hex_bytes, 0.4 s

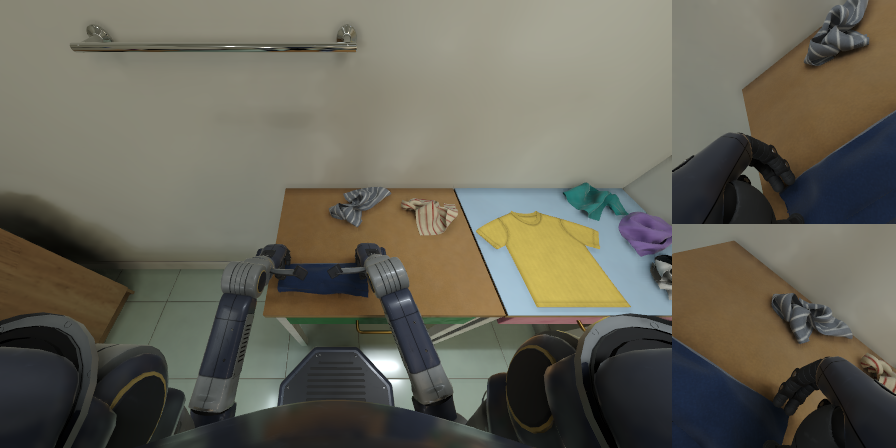R 76 626 283, -4 100 0, -1 0 100, 32, tips 15 23 124, 24 70 125, 6 70 126, -10 41 66, -21 39 60. L -156 627 281, 4 100 0, 0 0 -100, 28, tips 15 -25 124, 24 -68 125, 6 -69 125, -10 -40 66, -22 -39 59. Base. Head 0 54. Camera 1447, 0 81 58, 100 0 0

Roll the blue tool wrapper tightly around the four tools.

7FE8018B57F57FF801AA28008008008008008008008008008008008008008008007F88008B381A801803B39800800800800800800800800800800800800800800800800800800800800
